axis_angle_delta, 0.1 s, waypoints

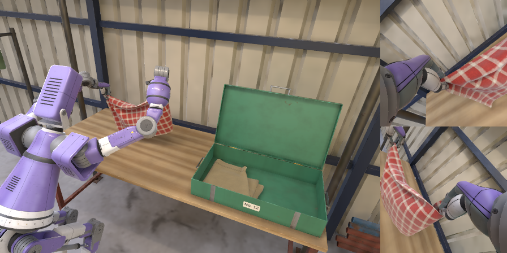R 640 -299 435, 36 -3 -93, 72 64 25, 0, tips 16 45 122, 21 54 124, 4 54 124, -12 51 122. L 641 132 313, 24 2 -97, -97 8 -24, 0, tips 15 -40 125, 21 -54 126, 5 -52 126, -13 -46 122. Base. Camera -525 -976 947, 81 34 -48, 41 -91 4

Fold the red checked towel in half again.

right position: 0.4 -0.5 -1.1; rotation: -0.22 0.98 -0.01 0.8; gripper: 0.1; thumb: 0.1 0.6 -0.2; index: 0.0 -0.5 -0.2; middle: 0.0 -0.2 -0.1; ring: 0.0 0.2 0.0
left position: 0.6 1.4 2.4; rotation: 0.83 -0.48 0.30 3.4; gripper: 0.0; thumb: 0.1 -1.6 -0.6; index: -0.1 1.1 -0.4; middle: 0.0 0.5 -0.3; ring: 0.0 0.0 0.0
base: 0.0 0.0 0.0
